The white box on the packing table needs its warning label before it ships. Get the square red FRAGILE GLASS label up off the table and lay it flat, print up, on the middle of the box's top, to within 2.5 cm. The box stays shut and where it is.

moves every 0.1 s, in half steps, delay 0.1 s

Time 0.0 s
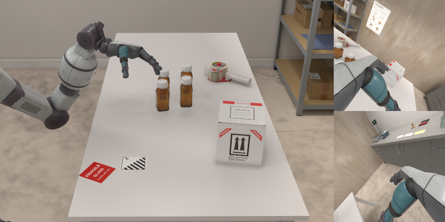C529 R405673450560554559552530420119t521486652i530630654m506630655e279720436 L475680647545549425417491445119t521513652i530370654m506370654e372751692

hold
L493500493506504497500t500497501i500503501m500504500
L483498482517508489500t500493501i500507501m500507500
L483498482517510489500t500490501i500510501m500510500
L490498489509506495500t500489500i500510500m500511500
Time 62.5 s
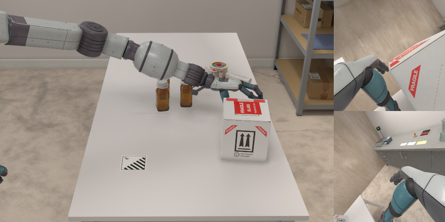C529 R405633449559554560553530421119t521486652i530630654m506630655e285686447 L579730668557581487421558518119t521514652i530372654m506370654e423662685

hold
hold
L495500497
L493500493
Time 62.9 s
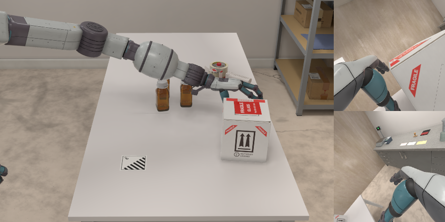C529 R405633450559554560553530421119t521486652i530630654m506630655e285686447 L579730668557581487421558518119t521514652i530372654m506370654e423662685

L490500489
L487498484502502500500
L485498482
L485498484
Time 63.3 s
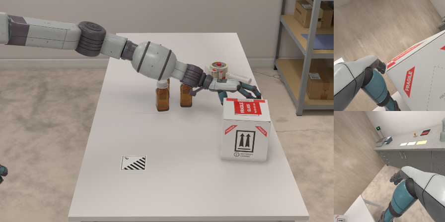C529 R405633450559554560553530421119t521486652i530630654m506630655e285686447 L577730665557581487421558519119t521514652i530372654m506370654e421662688

L485498484
L485498482i500497499
L485500482500502498500
L487500484i500497499
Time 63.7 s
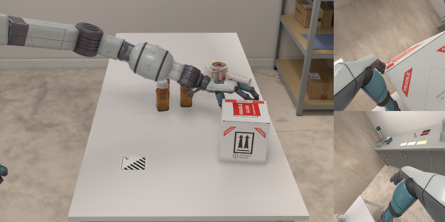C529 R405633450559554560553530421119t521486652i530630654m506630655e285686447 L574730663557581487421558518119t521514652i530372654m506370654e417664691

L487500484500502500500
L490498485
L490500489500502500500
L493500491
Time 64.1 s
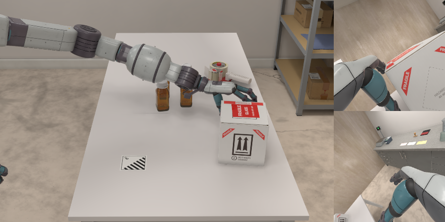C529 R405633450559554560553530421119t521486652i530630654m506630655e285686447 L572730659557581487421558519119t521514652i530369653m506370654e415667693

hold
hold
L500500500
Li500501500
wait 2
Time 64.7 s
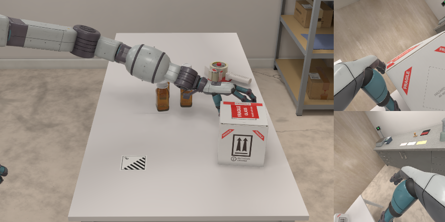C529 R405634450559554560553530421119t521486652i530630654m506630655e285686447 L571730658557581486421559520119t521514652i530370653m506370654e414667694

hold
L500498498i501500500
hold
hold
Li500501500
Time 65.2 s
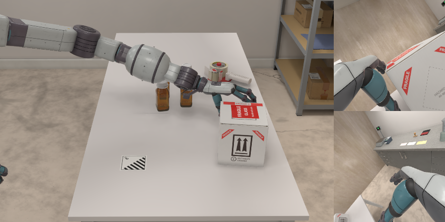C529 R405633450559554560553530421119t521486652i530630654m506630655e285686447 L571729658557581486421559520119t521514652i530371653m506370654e414667694

hold
L497494508i500501501
L490484526i500502501
L481474535i500499500
L472466532
L470462527500498502500
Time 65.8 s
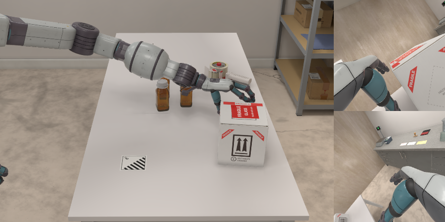C529 R405634450559554560553531421119t521486652i530630654m506630655e285686447 L569727662557581487421559520119t521514652i530375655m506370654e412665698

L467464521
L464462513500498502500
L461460508500498500500e457496541
L458458504498496500500e453508537
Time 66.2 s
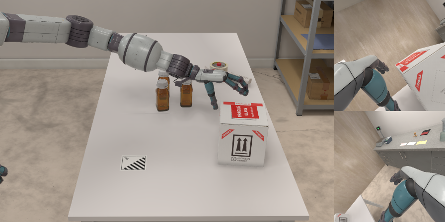C529 R405634450559554560553531421119t521486652i530630654m506630655e285686447 L562719667557581487421558519119t521514652i530372654m506370654e405660707

L450454503498496502500e443512539
L439440501500496502500e439510541
L430434502500496502500e435510542
L428432505500496502500
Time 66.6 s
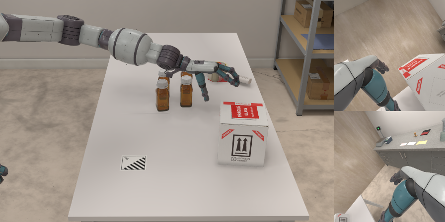C529 R405633450559554560553530421119t521486652i530630654m506630655e285686447 L552708668556582489420558516119t521514652i530372654m506370654e394663715

L434434504500496502500
L440442503500496502500
L450454501500496502500
L462466502
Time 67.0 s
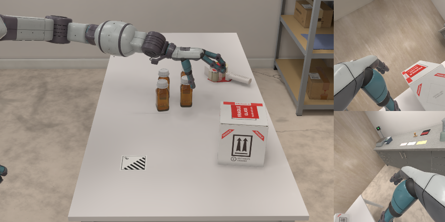C529 R405633450559554560553530421119t521486652i530630654m506630655e285686447 L538694669556582491419557514119t521514652i530372654m506370654e381665722

L478478501
L492492499
hold
hold
